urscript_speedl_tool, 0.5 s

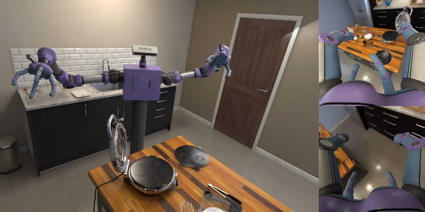R -678 430 1069, 8 57 -82, -52 72 46, 167, tips 0 -94 179, 92 0 179, 0 92 179, -92 0 179. L 463 281 1411, -26 39 -88, -88 -48 5, 170, tips 0 110 179, 80 0 179, 0 -80 179, -5 0 171. Camera 873, 4 40 92, 99 -10 0

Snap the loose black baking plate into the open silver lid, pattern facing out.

speedl(in_tool([-0.041, -0.004, 0.095, 0.13, -0.17, 0.25]), a=5) # right
rq_move(55) # right
set_thumb([0.000, 0.012, 0.000]) # right
set_index([-0.012, 0.000, 0.000]) # right
set_middle([0.000, -0.012, 0.000]) # right
set_ring([0.011, 0.000, 0.000]) # right
speedl(in_tool([0.046, -0.023, 0.121, -0.50, 0.30, -0.25]), a=5) # left
rq_move(33) # left
set_thumb([0.000, 0.000, 0.000]) # left
set_index([0.000, 0.000, 0.000]) # left
set_middle([0.000, 0.000, 0.000]) # left
set_ring([0.016, 0.000, -0.010]) # left
